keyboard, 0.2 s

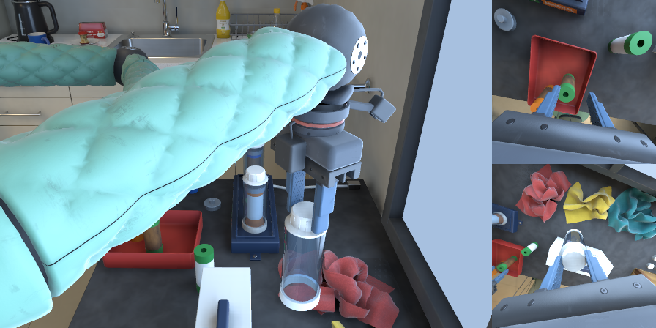R 79 312 438, -1 100 0, 52 1 -86, 41. L -190 502 719, 0 100 0, 0 0 -100, 52. Camera 1416, 0 48 88, 100 0 0

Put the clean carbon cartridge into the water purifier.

R> x10 L> d31 r2 s27
